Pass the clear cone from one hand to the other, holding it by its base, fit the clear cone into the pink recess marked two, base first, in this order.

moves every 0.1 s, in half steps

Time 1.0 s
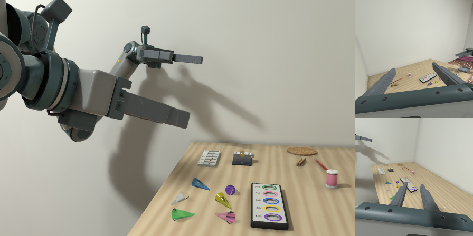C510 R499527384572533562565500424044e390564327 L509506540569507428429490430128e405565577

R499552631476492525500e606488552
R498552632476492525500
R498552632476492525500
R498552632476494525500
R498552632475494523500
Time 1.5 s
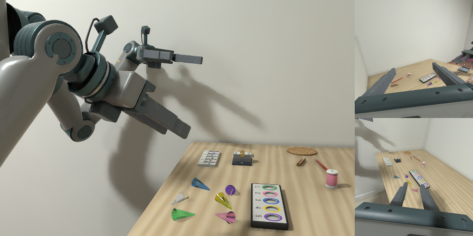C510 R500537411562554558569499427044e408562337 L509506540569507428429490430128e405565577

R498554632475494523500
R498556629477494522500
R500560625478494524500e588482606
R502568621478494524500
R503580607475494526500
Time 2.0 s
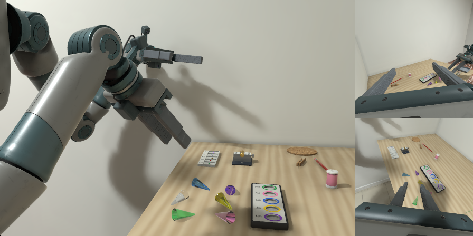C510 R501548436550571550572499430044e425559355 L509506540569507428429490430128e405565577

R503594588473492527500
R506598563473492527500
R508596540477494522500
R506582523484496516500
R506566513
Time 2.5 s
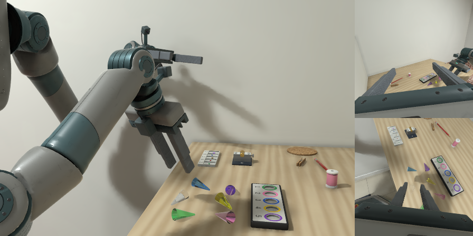C510 R503568449534586538575500434044e433556368 L509506540569507428429489430128e405565577

R504546507e499508521
hold
hold
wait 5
R496502498
hold
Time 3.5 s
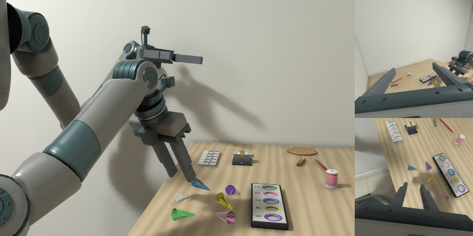C510 R503572450533587538575500434044e432558369 L509506540569507428429490430128e405565577

hold
R496500498
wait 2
R501520507
R506540513
R510556518500498500500
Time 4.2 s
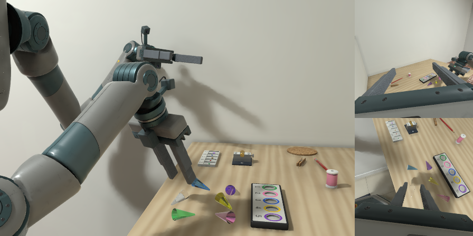C510 R503575451533587538575500434044e431559369 L509506540569507428429490430128e405565577

R511558519
R510552518
R507544515499498498500
R504528507
R501516504
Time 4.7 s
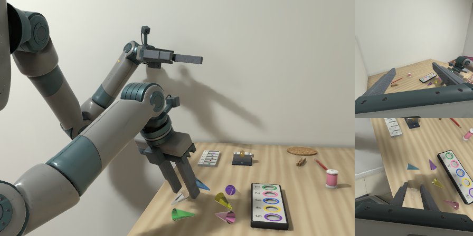C510 R506584454533587538576500435044e429561372 L509506540569507428429490430128e405565577

hold
R497502500
hold
hold
R497500497500500500460
R499500498500500500460
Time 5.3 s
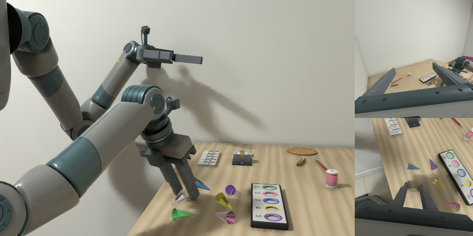C510 R506585454533587538576499435026e429562372 L509506540569507428429490430128e405565577

R497500500500500500460
R497500500
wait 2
R503470495503504500500 L491500471500500500460
R508442491508508501500e522482511 L488504442502500499460
R514416486517518502500 L491516411509506492460
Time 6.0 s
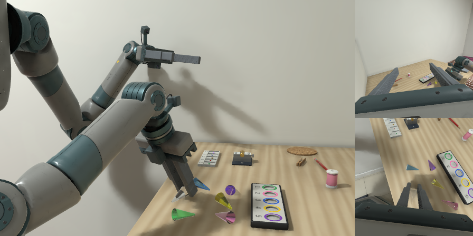C510 R507582454533586538575500434023e430561372 L508506537569508428429490430093e405566577

R519412482525528502500 L498528395518512485460
R529414476530534501500 L509544386525518480462
R538418468533538502500 L517554382526520478500
R551422458534538500500 L519560382529520479500
R560428447534540500500 L518560381532522476500
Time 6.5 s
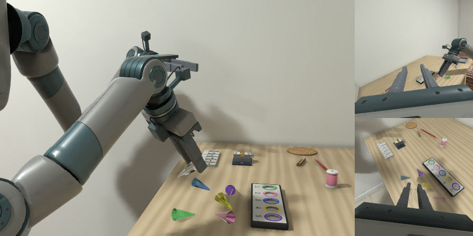C510 R512566450540580545561514422023e431560371 L510513518564510424423506436046e409570571

R565434441534538500500e507494502 L516560378534522475500
R567442439533538499500e508494506 L513558375534524475500
R559450443528534500500e508494509 L508558371534522475500
R551460452528534503500 L504554370534522475500e565508459
R533472468538548521500 L499552368532520476500e566510451
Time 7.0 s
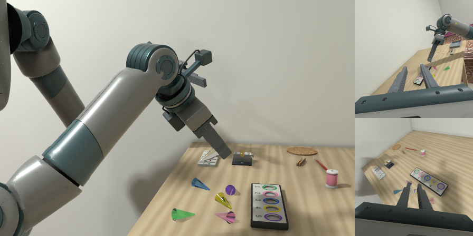C510 R526554438552569550538534414023e431560371 L514526491553519418418534454046e417572566

R517486483554568541500 L498550366529520479500
R505494493567584559500 L498550366529520479500
R499500498573592566500 L501550369529520479500
R496500498573592569500e503508586 L506550378532520476500
R494502499573592569500e505500553 L512546389532522476500
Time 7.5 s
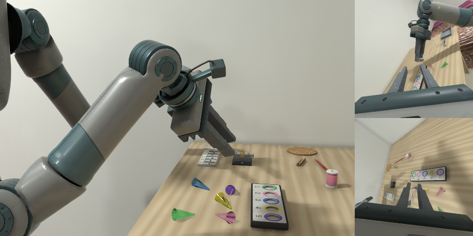C510 R529552436555567551476570433023e429564386 L515535466546528416420554474046e428573556

R496500498572590568500e511492522 L517542405531520477500
R496502498572588565500e510492515 L522536420527518480500
R497500500555568551500e510492512 L520530437520512486500
R497500500534542532500 L517524449
L510516465
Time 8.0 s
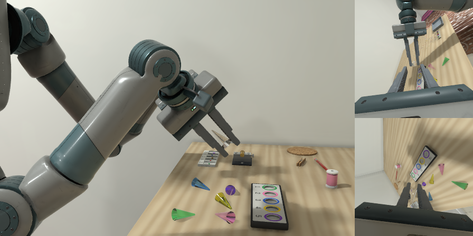C510 R528552436555567550427567490023e429565390 L519542450540537416425566493046e440572548

hold
L501504492
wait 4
L496500498
L495500497
hold
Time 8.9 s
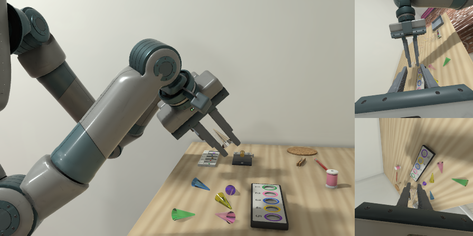C510 R528552436555567550425566494023e429565390 L520543448540537416425566493046e441572546

hold
hold
L508510475499502498500
R497500500502500499500 L519520453
L524526441497502500500
L524524444497502500500
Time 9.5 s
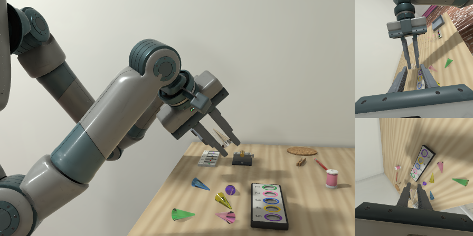C510 R529552436555567550425566494023e429565390 L522546443540536416425566493046e442573542

R496500498 L515516462
hold
L501504492
hold
hold
hold
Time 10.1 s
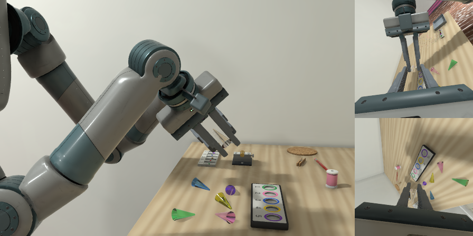C510 R528552436555567550425566494023e428565390 L525548438539535415425566493046e443574538

L496500498502500499460
L496500498502500499460
L496500498500500500462
hold
L496500498500500500500
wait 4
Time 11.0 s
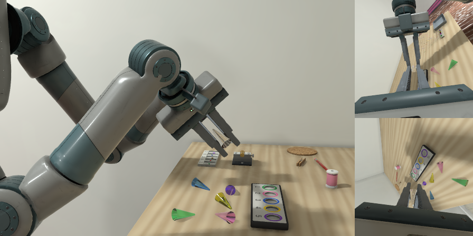C510 R528552436555567550425566494023e428565390 L525548438539536415426567493019e443574538

R497500500500500500532
hold
R497500500
hold
R492492494e513488487 L495498504503498503500e511496491
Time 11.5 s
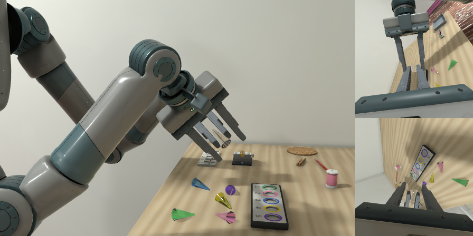C510 R528552436555567550425566494055e429565390 L525548438539536415426566493019e443574538

R482480484e515484464 L490494513508494509500
R472466476e517476436 L494496521513488518500
R464452470e521468422 L506504523519484526500
R464444470e524462423 L526518522524480532500
R469442472e528458427 L548532520527478535500
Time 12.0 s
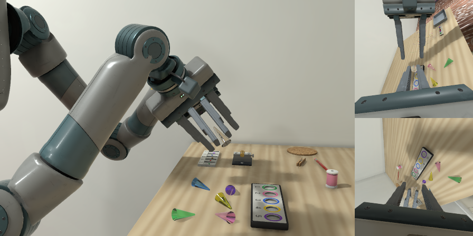C510 R523544432555567550425566494055e430562379 L526549442540549423417556493019e448571537

R474448478e527460441 L562540519528478537500
R477456482 L565544516527478535500
R483468488 L564542514527478535500
R488482492 L560542515527476535500
L560540515527476535500
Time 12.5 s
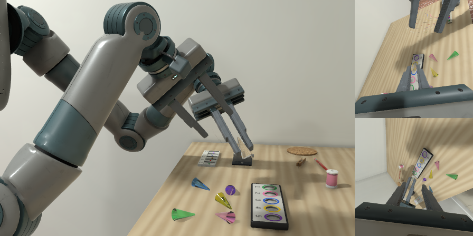C510 R520537429555567550425566494055e433557370 L539557445535571439407535487019e462562531

L557538512527476535500
L558540514527478535500
L558542514527478535500
L553546513527478535500
L544548513527476535500e562426446
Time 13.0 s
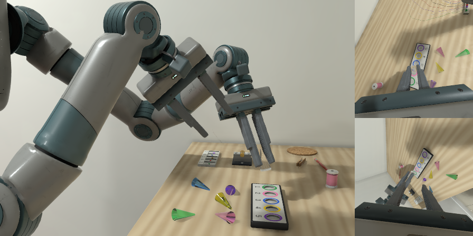C510 R520537429555567550425566494055e433557370 L551566448523588458404514478019e474551522

L531550513528476534500e556428448
L516552510528476534500e550432451
L505554509523480528500e539444460
L498554507517486520500e525462474
L497544505e514478486
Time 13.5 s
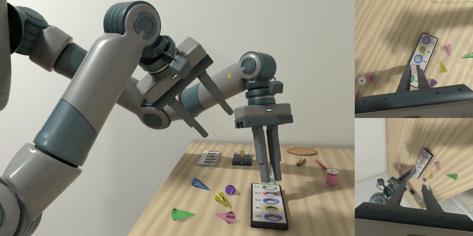C510 R520537429555567550425566494055e433557370 L555576450509596474406500466019e482541515

L497528503
hold
hold
hold
hold
L495504497
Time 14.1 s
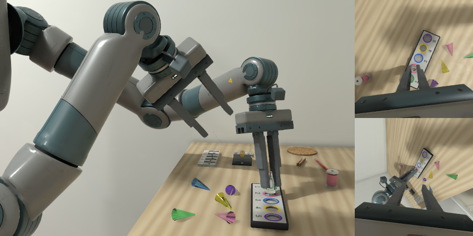C510 R520537429555567550425566494055e433557370 L555579450508597475406499465019e482540516

L496508495
L496510495
L497510497
L496510498
L497512500
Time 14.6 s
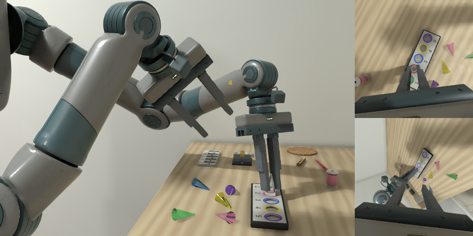C510 R520537429555567550425566493055e433557370 L555581450508597475406499465019e482541516

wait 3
L496504498
hold
hold
L496504498498500501531
hold
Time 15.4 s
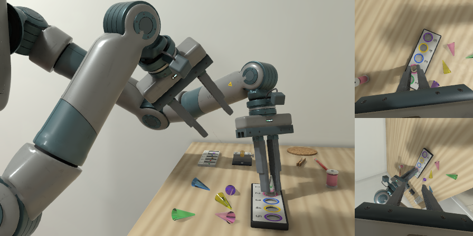C510 R520537429555567550425566493055e433557370 L555582450508597475406499465023e482541516

hold
hold
L494486499
L494466505
L495442507
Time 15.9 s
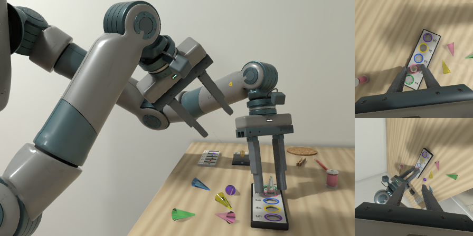C510 R520537429555567550425566494055e433557370 L555581450508596475406498465050e482541516

L495420509
L494406508e533440502
L492400506e535430507
L494402508e536422512
L492412506e534422513
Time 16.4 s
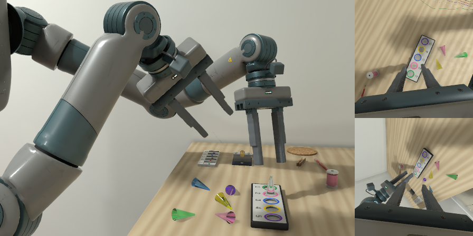C510 R520537429555567550425566494055e433557370 L554564452508596475406499465050e487532520

L494432505e528434508
hold
hold
hold
hold
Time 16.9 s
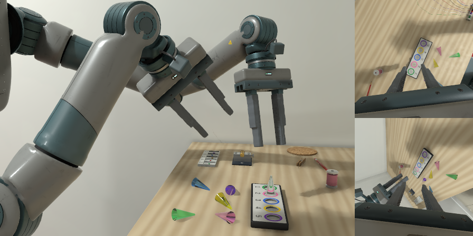C510 R520537429555567550425566494055e433557370 L554555453508596475406498465050e489524523

hold
hold
hold
hold
hold
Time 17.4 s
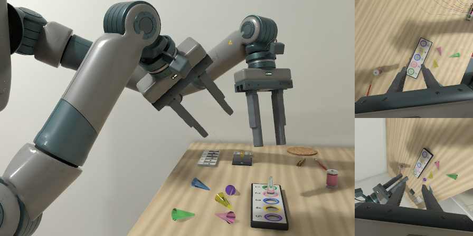C510 R520537429555567550425566493055e433557370 L554555453508596475406498465050e489524523

hold
hold
hold
hold
hold
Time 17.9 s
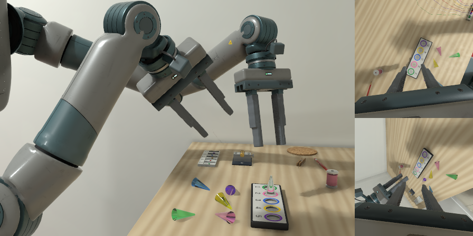C510 R520537429555567550425566493055e433557370 L554555453508596475406498465050e489524523

done
